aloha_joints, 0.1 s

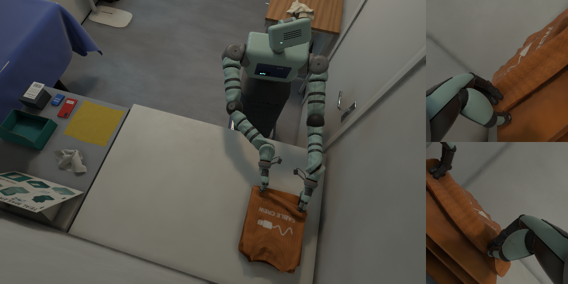R joints 87 10 -51 45 14 -60 86, 786 24 87, 54 -1 -84, 84 -1 54, 0, tips 11 33 105, 17 41 105, 3 41 106. L joints 76 19 2 42 33 -46 8, 835 210 81, 44 -7 -89, -89 12 -45, 24, tips 12 -21 105, 18 -57 105, 3 -58 105. Torso joints 157. Base. Camera 1127 -180 1315, -41 -6 -91, -17 99 1
[1.321, 0.340, 0.036, 0.729, 0.569, -0.804, 0.134, 0.29, 0.012, -0.021, 0.105, 0.018, -0.057, 0.105, 0.003, -0.058, 0.105, 1.516, 0.176, -0.886, 0.787, 0.251, -1.055, 1.498, 0.00, 0.011, 0.033, 0.105, 0.017, 0.041, 0.105, 0.003, 0.041, 0.106, 0.157, 0.000, 0.000, 0.000]

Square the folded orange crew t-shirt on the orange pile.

[1.328, 0.340, 0.032, 0.712, 0.565, -0.786, 0.124, 0.30, 0.013, -0.021, 0.105, 0.018, -0.058, 0.105, 0.003, -0.058, 0.105, 1.516, 0.176, -0.886, 0.785, 0.251, -1.054, 1.498, 0.00, 0.014, 0.056, 0.095, 0.016, 0.028, 0.099, 0.004, 0.033, 0.102, 0.157, 0.000, 0.000, 0.000]
